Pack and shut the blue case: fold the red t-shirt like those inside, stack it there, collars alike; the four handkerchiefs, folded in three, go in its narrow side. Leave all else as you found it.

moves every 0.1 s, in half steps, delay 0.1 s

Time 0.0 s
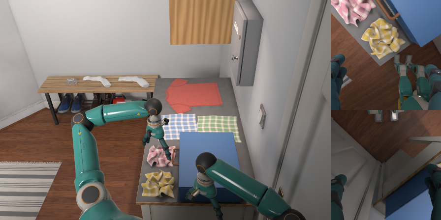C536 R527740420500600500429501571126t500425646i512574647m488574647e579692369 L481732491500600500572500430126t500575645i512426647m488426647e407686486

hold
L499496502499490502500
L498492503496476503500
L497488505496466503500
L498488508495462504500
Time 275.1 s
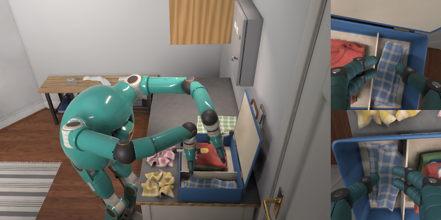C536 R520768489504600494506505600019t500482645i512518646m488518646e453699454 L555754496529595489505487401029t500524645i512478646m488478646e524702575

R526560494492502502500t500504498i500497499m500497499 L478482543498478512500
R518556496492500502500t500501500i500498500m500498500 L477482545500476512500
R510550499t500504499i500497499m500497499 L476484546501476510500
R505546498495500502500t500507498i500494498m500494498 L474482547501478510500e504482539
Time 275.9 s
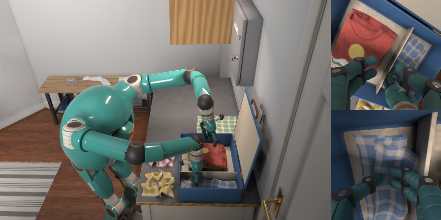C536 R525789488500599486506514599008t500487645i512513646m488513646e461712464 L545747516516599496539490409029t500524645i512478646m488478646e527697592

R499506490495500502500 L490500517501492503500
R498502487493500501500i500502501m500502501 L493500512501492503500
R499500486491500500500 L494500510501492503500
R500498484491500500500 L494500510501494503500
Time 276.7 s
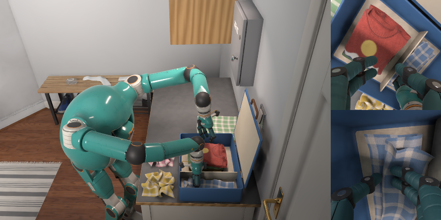C536 R525788483499598479506521597013t500485646i512515647m488515647e461712465 L542747522513599499550492414029t500524645i512478646m488478646e527697597

R490438510509500496500 L486500522500490504500
R487432511511500497500 L486502522500490504500
R485430510511500497500 L486500522499488506500
R486430513511500497500 L486500522499488506500
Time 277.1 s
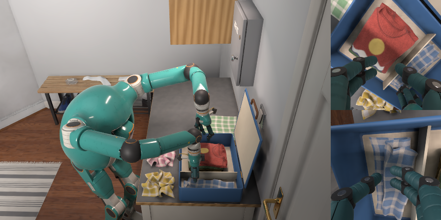C536 R523774486503599485507515599013t500485646i512515647m488514647e457703460 L538747527510600499557494418029t500524645i512478646m488478646e527696602

R487436511511498497500 L489500519500490504500
R492460507 L493500512
R497486501
hold
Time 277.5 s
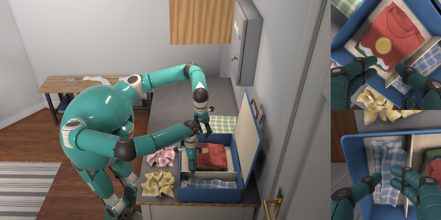C536 R520763488505599491506509599013t500485646i512515647m488514647e454698456 L536747530507600499562495421029t500524645i512478646m488478646e527696606

hold
R506530501499500502500e509510509
R512558502497502505500e517528519
R515572502494502506500e521540523
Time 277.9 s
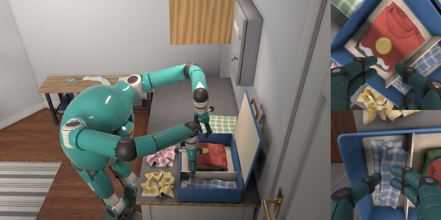C536 R521767488504599490506509599013t500485646i512515647m488514647e454698457 L536747530507600499562495421029t500524645i512478646m488478646e527696606

R515572502495500504500e524538527
R515570502495500504500
R512566502495500504500
R508554502
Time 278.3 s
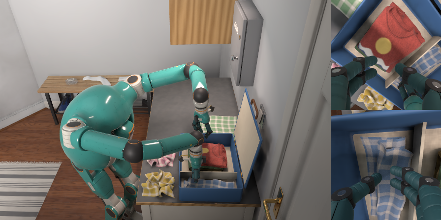C536 R524782488499599487506513599013t500485646i512515647m488514647e459707463 L536747530507600500562495421029t500524645i512478646m488478646e527696606

R503536502
R500522500
R500516500
Ri500501500m500501500
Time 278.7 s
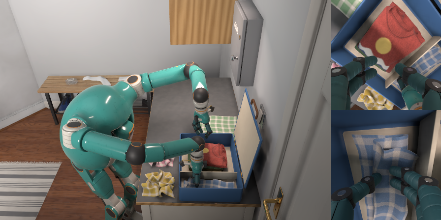C536 R525789488499599486506514599012t500485646i512514647m488514647e461712465 L536747530507600500562495421029t500524645i512478646m488478646e527696605

hold
hold
R499504502i500502500m500502500
R497504496497500501500
R498504492496500500500i500503500
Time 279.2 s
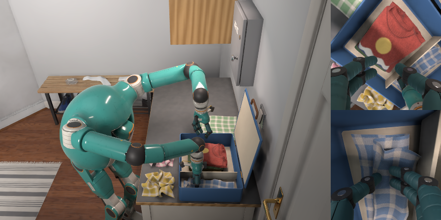C536 R525790488499599487506513599011t500485646i512513647m488514647e461713465 L536747530507600500562495421029t500524645i512478646m488478646e527696606

R498502492496500500500
R500500496
hold
Ri500499500m500499500
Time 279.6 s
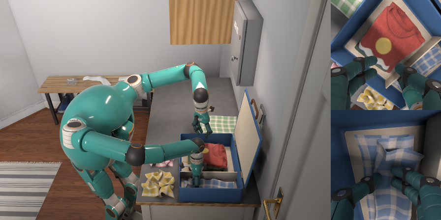C536 R525791486499599485506515599014t500485646i512516647m488515647e461713464 L536747530507600500562495421029t500524645i512478646m488478646e527696606

hold
hold
R499500497497500501500i500499500
R500502496495500502500
R499502493491500500500
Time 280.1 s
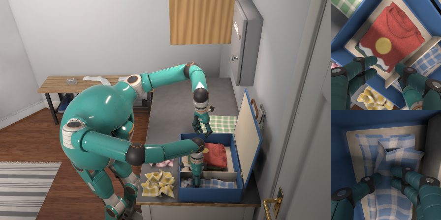C536 R525790486499599483506517598013t500485646i512515647m488514647e461713465 L536747530507600500562495421029t500524645i512478646m488478646e527696606

R499500490488500500500
R499498490486500501500
R500498491486500501500
R500498491486500501500
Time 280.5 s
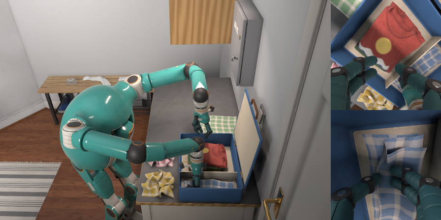C536 R525790484498597475506526597012t500485646i512515647m488514647e462712467 L536747530507600500562495421029t500524645i512478646m488478646e527696606

R500498491487500499500
hold
R499500497497500501500
hold
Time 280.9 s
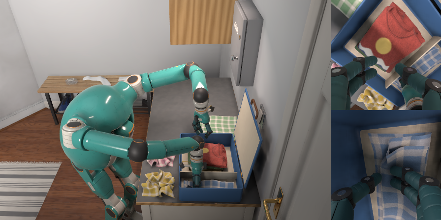C536 R525790482498595468506532594012t500485646i512515647m488514647e463712469 L536747530507600500562495421029t500524645i512478646m488478646e527696606

hold
R498480503505500498500
R499460506512498495500
R492438510516494495500e480456466
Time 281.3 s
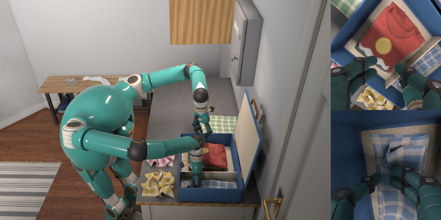C536 R525787482499595470506530595012t500485646i512515647m488514647e462711468 L537747530507600500562495421029t500524645i512478646m488478646e527696606

R484428516517490498500e477450467
R480420519516488500500e476452469
R480422519516488500500e475460470
R481422517517488498500e474462472
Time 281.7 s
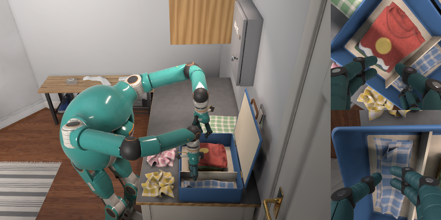C536 R522772486503598482499518598012t500485646i512515647m488514647e458701461 L536747530507600500562495421029t500524645i512478646m488478646e527696606

R484424516517488498500
R490454510510492499500
hold
R499500502
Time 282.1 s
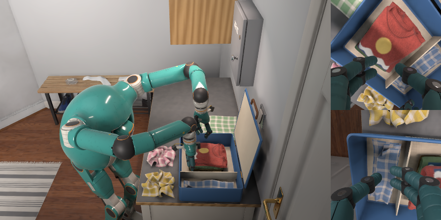C536 R519760489505599491493510599012t500485646i512515647m488514647e453695456 L536747530507600500562495421029t500524645i512478646m488478646e527696606

hold
B500500501
B501502511
B504504527
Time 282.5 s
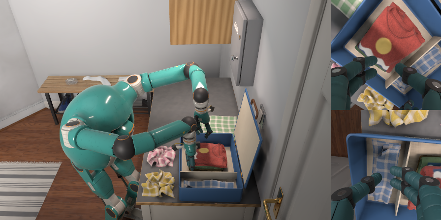C536 R519760489505599491492510599012t500485646i512515647m488514647e453694456 L536747531507600500562495422029t500524645i512478646m488478646e527696606

B507507545
B508509556
B509510559
B508509553
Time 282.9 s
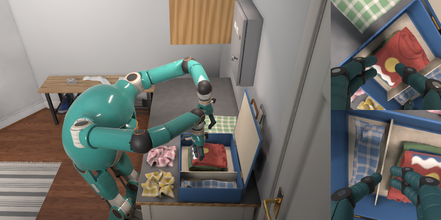C536 R532760507506599492479509597012t500485646i512515647m488514647e468695464 L544747551507600501572495431029t500524645i512478646m488478646e524696621

B506506540
B503503522
hold
hold
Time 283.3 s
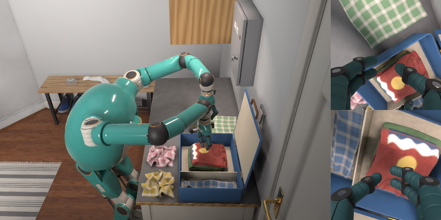C536 R540760522507599492469510595012t500485646i512515647m488514647e483695474 L547747566507600501579495438029t500524645i512478646m488478646e520696637

hold
R502500501
hold
hold
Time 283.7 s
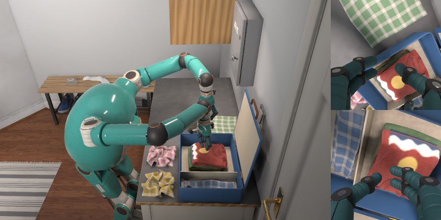C536 R539760521507599492470510595012t500485646i512515647m488514647e483695473 L547747566507600501578495438029t500524645i512478646m488478646e520696636

hold
R500494525499486502500t500495500i500505500m500505500 L500502525500494500500t500504500i500496500m500496500
R501488548500472504500t500488500i500512500m500512500 L499506552499488502500
R500486562500466504500i500511500 L498506565497484501500t500503500
R499486559499466502500 L498506565497484501500
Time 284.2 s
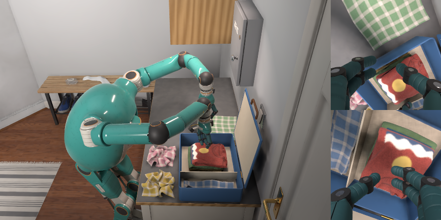C536 R539758526506600493460509591021t500480646i512519647m488518647e484695477 L547748571507600501581495442034t500526645i512476646m488475646e518697641

R500486557499466502500 L499506564499486502500
R500486557500466504500 L498506561498486503500
R499488559500466504500e509496551 L498506561498484503500
R499486559501466503500e507494550 L499506564499484502500
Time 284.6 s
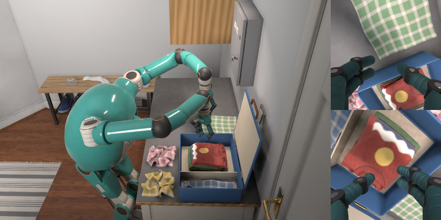C536 R539755539505600494438508578036t500473646i512526647m488526647e487695487 L546749584506600500587495451036t500527645i512474646m488474646e513697653

R499486559501468503500e503498548 L499504564499486502500
R499486559501468503500e506500556 L498506561499486502500
R499488559501466503500 L498506561499484502500
R500490557501466503500 L498508561499484502500
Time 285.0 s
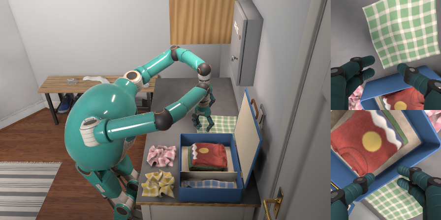C536 R539752552504600496421506561036t500473646i512526647m488526647e488694498 L546750598504600500592496461036t500527645i512474646m488474646e506697663

R500502553501468503500 L496514557499484502500
R500516546499470502500 L493524549501484503500
R499524543499472502500 L493530546501482503500
R501524544498472503500 L491530545501482503500
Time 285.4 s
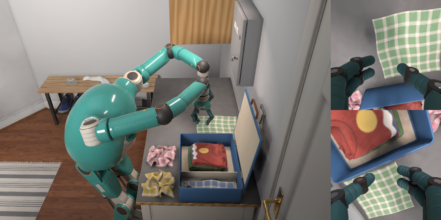C536 R539753563503600496408504540036t500473646i512526647m488526647e488697509 L545753610503600500596497473036t500527645i512474646m488474646e499697671

R501524544500470504500 L490528547499482502500
R498522545501470503500 L492528548499482502500
R499522543501472503500 L493528546501482503500
R500522541499474502500 L493526542501484503500
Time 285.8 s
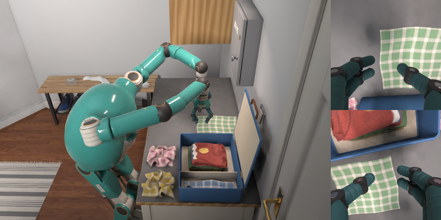C536 R539758573500600497402501519036t500473646i512526647m488526647e487701521 L543760621501600500599499486036t500527645i512474646m488474646e492697677

R502514526500484500500 L494518527
R501504510 L497506510
hold
R501500498500500500500
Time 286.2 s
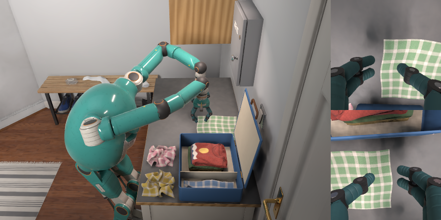C536 R539761578500600497400500507036t500473646i512526647m488526647e486704529 L542763627500600500600500493036t500527645i512474646m488474646e489697679

hold
hold
R502542501 L506540501
R503586499 L512582502
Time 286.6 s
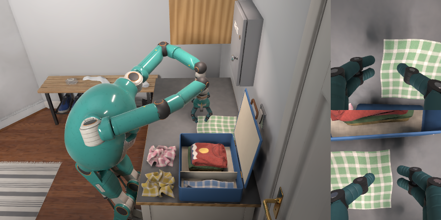C536 R539761578500600497400500506036t500473646i512526647m488526647e485704529 L542763627500600500600500493036t500527645i512474646m488474646e489697679

R505606498e503554504 L515600502
R507598499e497550510 L515594502
R503574499e497540510 L508570502e517516491
R500548500 L502544501
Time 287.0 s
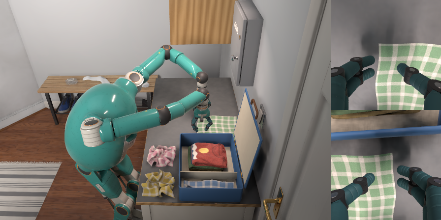C536 R540781578500600497400500507036t500473646i512526647m488526647e486715530 L545782627500600500600500493036t500527645i512474646m488474646e493702677

R501534498 L500530500
R500534500 L497532501500498500500
R500526500 L500524500
R500516500 L500516500
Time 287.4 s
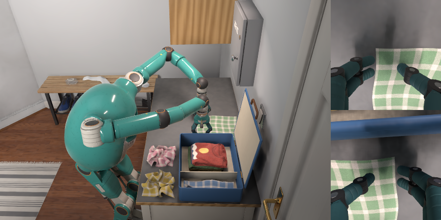C536 R540790578500600497400500507036t500473646i512526647m488526647e485720531 L545791627500600500600500494036t500527645i512474646m488474646e495704676

R500512500 L500510500
R500512500 L500510500
hold
hold
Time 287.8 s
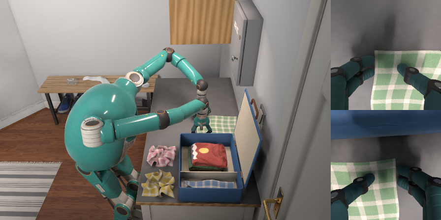C536 R540793578500600497400500507036t500473646i512526647m488526647e484723532 L545794627500600500600500494036t500527645i512474646m488474646e496705676

L500500500
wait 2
R500502500 L500502500
L500504500
R500502500
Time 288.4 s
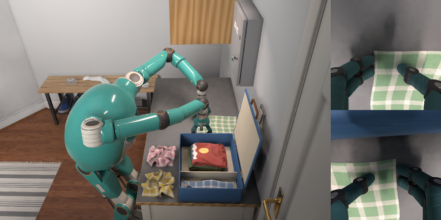C536 R540793578500600497400500507036t500473646i512526647m488526647e484723532 L545794627500600500600500494036t500527645i512474646m488474646e496706676

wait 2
R502502501t500506500i500495500m500495500 L503502499t500496500i500504500m500504500
R504502500 L504502500
R507502499i500495500 L507502499t500496500i500504500
R510502499t500506500i500495500m500494500 L507502499t500496500i500504500m500504500
